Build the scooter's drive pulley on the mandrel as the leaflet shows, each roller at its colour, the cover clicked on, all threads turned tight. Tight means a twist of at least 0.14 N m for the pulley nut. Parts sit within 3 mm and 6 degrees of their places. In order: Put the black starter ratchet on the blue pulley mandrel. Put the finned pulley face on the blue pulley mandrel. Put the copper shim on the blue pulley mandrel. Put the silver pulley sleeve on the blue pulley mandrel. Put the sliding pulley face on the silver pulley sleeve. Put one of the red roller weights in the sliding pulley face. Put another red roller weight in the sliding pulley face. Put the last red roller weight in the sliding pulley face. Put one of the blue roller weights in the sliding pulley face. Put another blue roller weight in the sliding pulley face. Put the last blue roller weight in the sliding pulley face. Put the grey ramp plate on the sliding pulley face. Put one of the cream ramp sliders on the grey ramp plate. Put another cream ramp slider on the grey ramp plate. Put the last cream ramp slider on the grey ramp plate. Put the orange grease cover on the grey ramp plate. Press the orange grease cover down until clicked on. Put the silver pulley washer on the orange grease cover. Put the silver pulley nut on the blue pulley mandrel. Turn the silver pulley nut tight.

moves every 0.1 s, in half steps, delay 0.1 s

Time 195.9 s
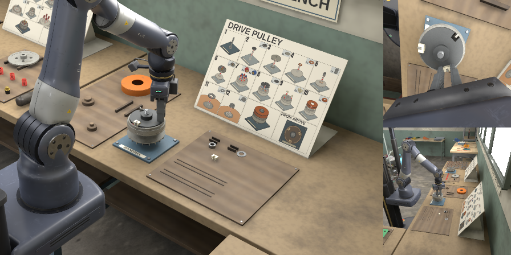C533 R486728611501600500509500600018e439615565

R497502497500508500500
hold
R498500499500502500510
R498500499500502500507
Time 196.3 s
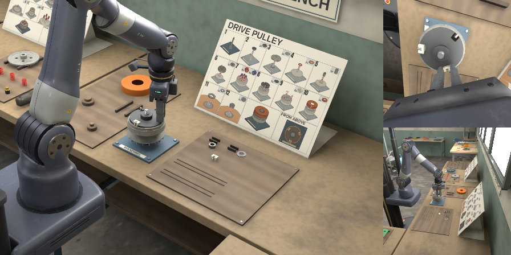C533 R485728610501600500513500599021e439615564

hold
hold
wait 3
R499496502
R499490502
